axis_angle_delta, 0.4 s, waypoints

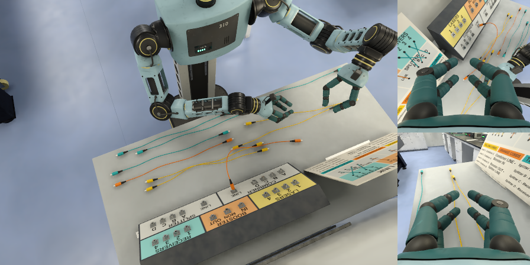R 414 202 93, 33 88 -33, 94 -35 0, 14, tips 19 -15 131, 19 15 131, -19 15 131, -19 -15 131. L 525 240 298, 36 -61 -71, -86 -50 -1, 20, tips 19 18 131, 19 -18 131, -19 -17 131, -19 17 131. Base. Camera 768 -290 1075, -37 12 -92, 37 93 -3

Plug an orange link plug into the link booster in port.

right position: 10.8 -0.5 -2.1; rotation: 0.21 -0.14 0.97 1.2; gripper: 1.3; thumb: 0.0 0.0 0.0; index: 0.0 0.0 0.0; middle: 0.0 0.0 0.0
left position: 0.0 0.0 0.0; gripper: 2.0; thumb: 0.0 0.0 0.0; middle: 0.0 0.0 -0.1; ring: 0.0 0.0 0.0
base: 0.0 0.0 0.0
